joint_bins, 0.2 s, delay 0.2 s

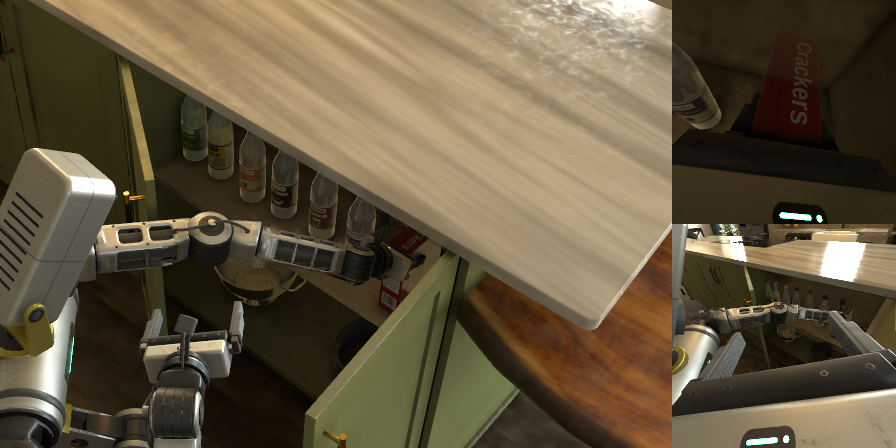R joints 79 39 -15 114 -63 77 -8, 326 -90 1010, 12 97 -22, 98 -8 19, 110. L joints 85 16 -97 28 -144 56 80, 755 376 647, 63 60 -49, 69 -72 1, 53. Torso joints 64. Camera 364 -1039 2117, 12 71 -69, 99 -10 6

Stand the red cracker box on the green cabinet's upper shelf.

128 128 128 128 128 128 128 255 128 128 128 128 128 128 128 197 128
